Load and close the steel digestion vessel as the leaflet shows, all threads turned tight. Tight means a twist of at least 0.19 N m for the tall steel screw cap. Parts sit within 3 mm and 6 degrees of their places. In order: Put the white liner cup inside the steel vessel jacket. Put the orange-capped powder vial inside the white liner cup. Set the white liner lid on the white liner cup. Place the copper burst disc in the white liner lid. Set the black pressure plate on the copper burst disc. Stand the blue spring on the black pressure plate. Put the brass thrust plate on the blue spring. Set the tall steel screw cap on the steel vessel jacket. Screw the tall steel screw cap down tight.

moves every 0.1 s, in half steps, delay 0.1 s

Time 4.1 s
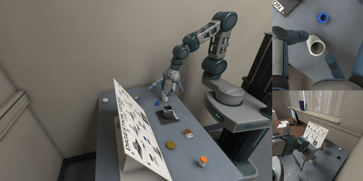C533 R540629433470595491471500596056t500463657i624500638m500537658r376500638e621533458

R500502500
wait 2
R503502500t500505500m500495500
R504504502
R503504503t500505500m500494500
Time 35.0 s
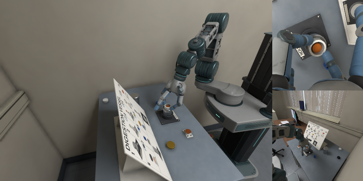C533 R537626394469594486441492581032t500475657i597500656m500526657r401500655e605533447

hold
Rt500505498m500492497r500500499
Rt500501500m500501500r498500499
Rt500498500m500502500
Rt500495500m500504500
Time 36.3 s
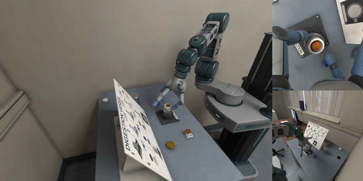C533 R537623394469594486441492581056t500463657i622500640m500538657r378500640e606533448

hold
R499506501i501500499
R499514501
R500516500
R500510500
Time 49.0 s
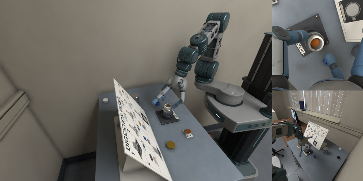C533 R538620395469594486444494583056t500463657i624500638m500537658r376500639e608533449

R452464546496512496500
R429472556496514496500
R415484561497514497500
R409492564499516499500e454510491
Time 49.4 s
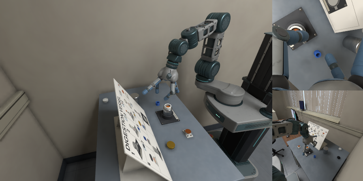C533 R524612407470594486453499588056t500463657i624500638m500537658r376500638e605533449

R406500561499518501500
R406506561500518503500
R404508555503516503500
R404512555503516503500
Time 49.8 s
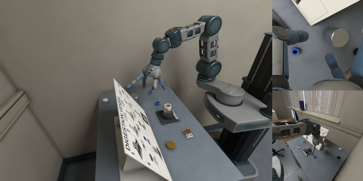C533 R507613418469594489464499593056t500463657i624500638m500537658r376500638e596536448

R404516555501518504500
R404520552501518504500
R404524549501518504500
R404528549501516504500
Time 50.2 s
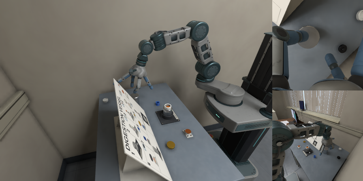C533 R486617430467594494476498597056t500463657i624500638m500537658r376500638e580541446

R407534544500516506500
R413538538498514504500e426550502
R428538528497514503500e435550503
R444536519497514503500
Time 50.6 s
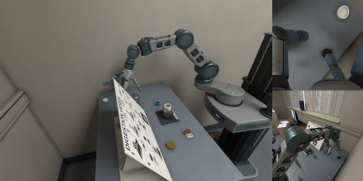C533 R467624440465594497486498599056t500463657i624500638m500537658r376500638e563550446

R463528507497510503500
R479520500499508501500
R490510501499506501500
R496504498
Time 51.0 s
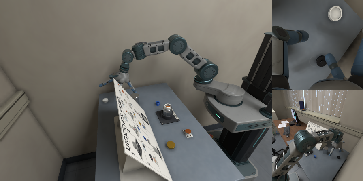C533 R460630442464593498494500600056t500463657i624500638m500537658r376500638e554557445

hold
hold
B505500500
B517500500
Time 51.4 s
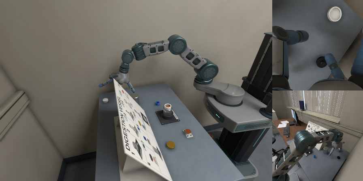C533 R460630442464593498495500600056t500463657i624500638m500537658r376500638e554557445

B532500500
B542500500
B542500501
B533500501
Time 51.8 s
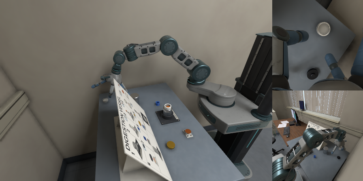C533 R442630439464593498495500600056t500463657i624500638m500537658r376500638e537557443

B518500500
R504496502
hold
hold
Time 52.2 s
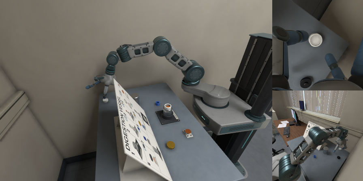C533 R439629439464593498495500600056t500463657i624500638m500537658r376500638e533557443

hold
hold
hold
R494514500500500492500
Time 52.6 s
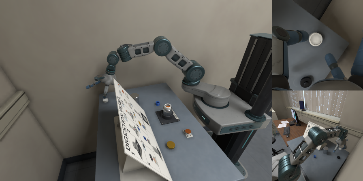C533 R438630439464593498495500600056t500463657i624500638m500537658r376500638e533557443

R489528499501500480500
R485536498501500475500
R485536498503500473500
R486532499503500476500
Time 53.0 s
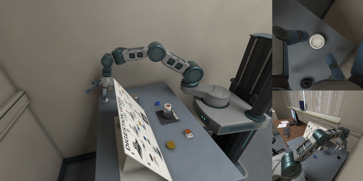C533 R436636439480598498495501600056t500463657i624500638m500537658r376500638e521567439

R489530499502500479500
R496524501502500487500
R500518500
R500510500
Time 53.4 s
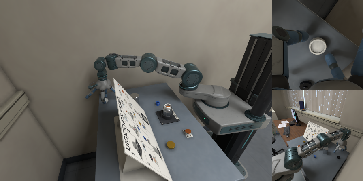C533 R435642439490600499495500600056t500463657i624500638m500537658r376500638e514577436

R499506499500500500500
hold
hold
hold
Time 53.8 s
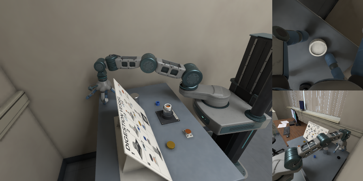C533 R435643439491600499495500600056t500463657i624500638m500537658r376500638e513578435

hold
Rt500504501m500494500
hold
R500500503t500504500m500494500
Rt500506500m500494500
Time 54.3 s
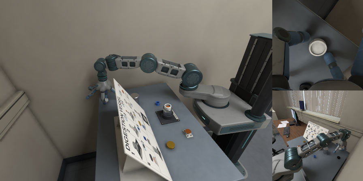C533 R435643439490600499495500600047t500466658i624500638m500532658r376500638e513578436

Rt500506500m500494500
Rt500505500m500494500
Rt500506500m500494500
Rt500506500m500494500
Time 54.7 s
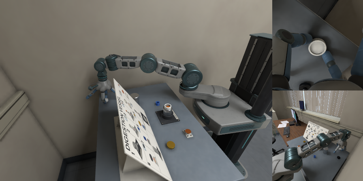C533 R435643439490600499495500600035t500472658i624500638m500526658r376500638e513578436

Rt500503499m500496498
Rt500505497i498500502m500490495r502500502
R500502500t500509495i494500505m500484492r506500505
Rt500510495i493500506m500483492r507500506
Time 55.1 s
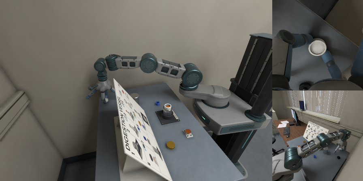C533 R435643439490600499495500600033t500473658i623500639m500525658r377500639e513578436

R501498499t500510496i493500506r507500506
R504490499501496501500i493500505r507500505
R510478499500492503500i493500505r507500505
R521460500501490504500i493500505r507500505
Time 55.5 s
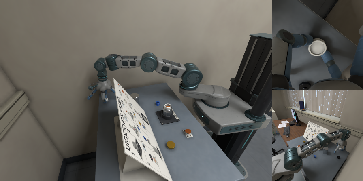C533 R436641439489599499492500600032t500474657i614500647m500525657r387500647e515575436

R531446499501490507500i493500505r507500505
R547432492500490508500i493500505r507500505
R561424490500488508500i493500504e578420521
R574422484501488510500i496500502r502500501e593420519
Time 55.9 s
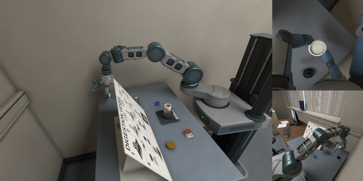C533 R445627438483599499484498599032t500474657i606500652m500525657r394500652e528559440

R583426478501488510500r498500499
R590434475501486510500i497500501
R595444473500486508500i496500502r500500499
R598452468500486508500i495500502r499500499
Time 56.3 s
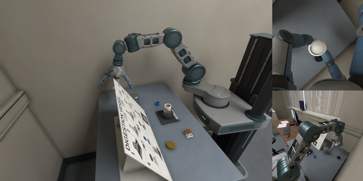C533 R464613433475597498474495597032t500474657i602500654m500525657r393500651e552543442

R601460465498484507500i495500502
R602466464497484506500r504500502
R601472462497484503500
R604478460496484501500
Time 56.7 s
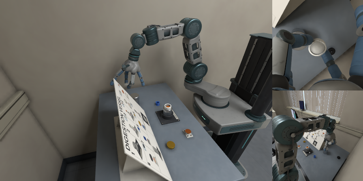C533 R485605425469595494464495593032t500474657i597500656m500525657r395500652e575535446

R604484457494484500500r505500502
R603488458494484497500
R603492455496484496500r505500502
R601500454496484496500
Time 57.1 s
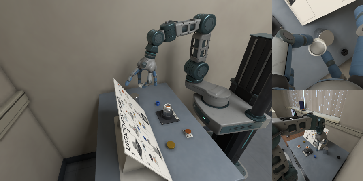C533 R508603416470595487453497588032t500474657i597500656m500525657r400500655e593533452

R603504453494484497500
R600510450494486497500
R597518447497486497500
R589528446497486497500e512508540
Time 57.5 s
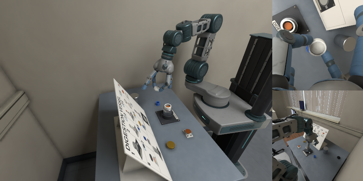C533 R527604407472594482445500584032t500474657i597500656m500525657r402500655e603535458

R578536448499486499500e493502531
R549544456500488500500
R514546465501490501500
R492538480503490500500
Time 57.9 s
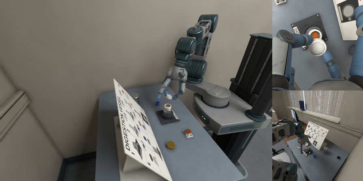C533 R540614396473594479437499578032t500474657i597500656m500525657r402500655e601536464

R488522492501492501500
R490510498500496500500
hold
hold
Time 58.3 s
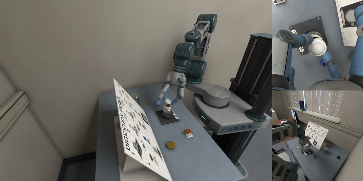C533 R538617395474594479434498575032t500474657i597500656m500525657r402500655e599535462

hold
R497504500505500493500
R494508497510500488500
R495512494514500482500
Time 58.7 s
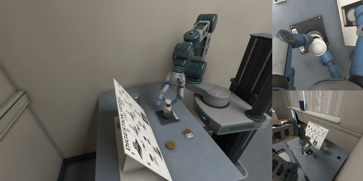C533 R538618395477595481434499575032t500474657i597500656m500525657r402500655e598535461

R493512495515500481500
R493512495514498482500
R494512497512500484500
R499512499508500490500
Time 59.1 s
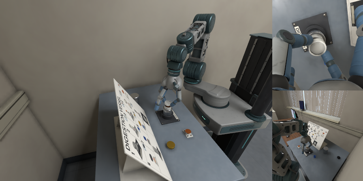C533 R537621394491599492434500575032t500474657i597500656m500525657r402500655e589533450

R500510500
R500508500
R500508500500500500500
R500506500
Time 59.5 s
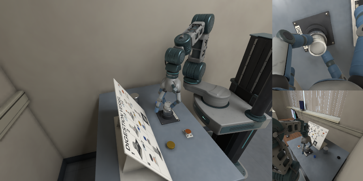C533 R537623394493600494434500575032t500474657i597500656m500525657r402500655e588533448

R500504500
hold
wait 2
Rt500505498m500491496
Rt500499500m500499500
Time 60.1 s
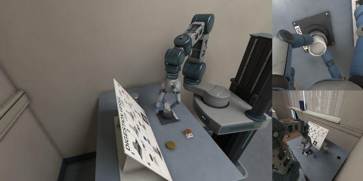C533 R537623394493600494434500575032t500474657i597500656m500525657r402500655e587533448

Rt500498500m500502500
Rt500496500m500504500
R501492499497498503500t500493500i508500496m500509500r492500496
R506484495495496507500t500492500i514500492m500509500r483500491
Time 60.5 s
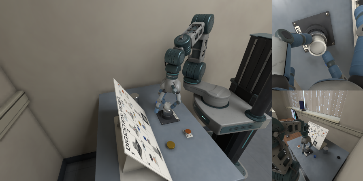C533 R537623394493599493433500575038t500471657i597500656m500528658r402500655e587533448

R513478485492494510500t500496500i520500488m500506500r482500489
R523474471488494511500i517500489r484500489
R535476455485492511500i514500490r491500493
R544482441484490509500i509500493r494500494
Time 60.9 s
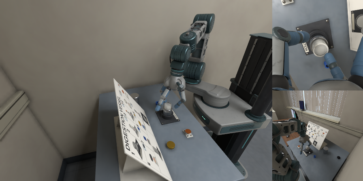C533 R541618388485598484430500571051t500465657i618500643m500535658r382500644e592534454

R550492430484490506500r494500495
R553502425486492502500i503500497
R552514429490492498500
R547522436494490497500
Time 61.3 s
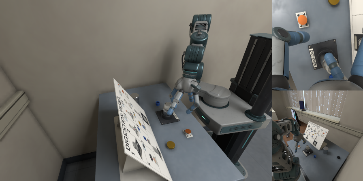C533 R551617374483595475426504567051t500465657i624500639m500535658r377500639e589534455

R536528451496490498500r499500499
R526532466499492501500
R514528482500494500500
R505522493500494500500
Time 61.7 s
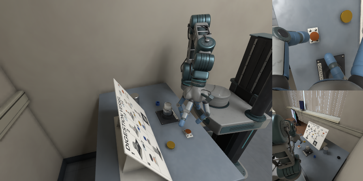C533 R558624364485595473422506562050t500465657i624500638m500535658r376500638e583533446

hold
hold
R500500500
hold
R500502500501500499500t500504500m500495500
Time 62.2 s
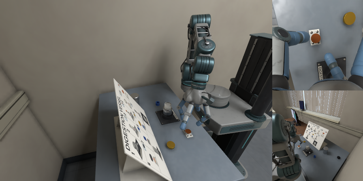C533 R558626364486595472421506561050t500465657i624500638m500535658r376500638e583533446

R497514494510500496500
R495526491519500491500t500504500m500495500
R494534487526500487500t500504500m500496500
R494534487528500486500t500507497i499500501m500488495r501500501
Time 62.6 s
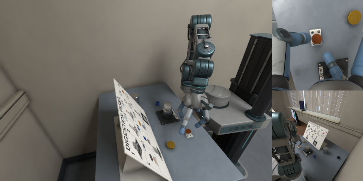C533 R558630363491598484421503561041t500470657i624500638m500530658r376500638e579533435

R494532487526500487500t500502500i500500499m500498500r500500499
R495530491522500488500t500509497i499500501m500485494r502500501
R497524497515500492500t500498502i501500499m500504502r499500499
R499518499t500505498i498500502m500492497r502500502
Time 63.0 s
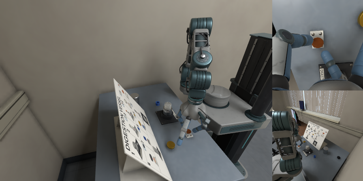C533 R557637361500600500421500561024t500477655i623500639m500520654r377500639e574535421

R500510500t500496502i501500499m500508503r499500499
R500506500t500497501
hold
R500502500
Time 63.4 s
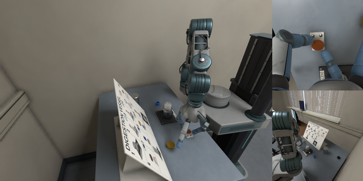C533 R557638361500600500421500561034t500473657i624500638m500526657r377500638e574535420

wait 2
Rt500504500m500496500
hold
Rt500504500m500495500
Rt500504500m500495500
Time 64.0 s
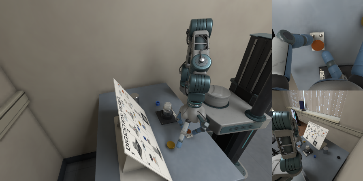C533 R557639361500600500421500561029t500476657i624500638m500524657r376500638e574535420

Rt500504500m500496500
Rt500504500m500495500
Rt500504500m500495500
Rt500504500m500495500
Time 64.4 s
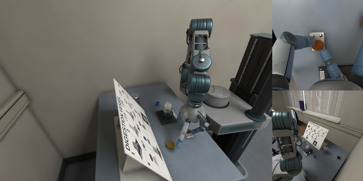C533 R557639361500600500421500561020t500480657i624500638m500519657r376500638e574535420

Rt500504500m500495500
Rt500505500m500495500
Rt500505500m500495500
Rt500505500m500495500
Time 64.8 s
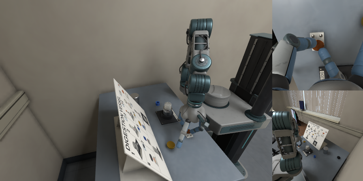C533 R557639361500600500421500561011t500485657i624500638m500514657r376500638e574535420

Rt500501499i499500501m500498499
Rt500503497i495500504m500494496r501500502
R500498500i493500506m500493495r504500504
R501492501494502503500r506500505
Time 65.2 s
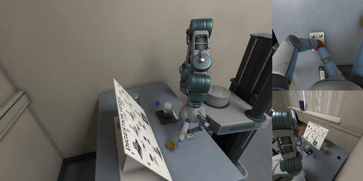C533 R557639361500600500421500561008t500486657i622500640m500513658r376500638e574535420

R500484503488504505500i493500505r507500506
R498470507483506510500i493500505m500494497r507500505
R497458511478506512500i493500505r507500505
R492448521475506514500i494500504r507500505
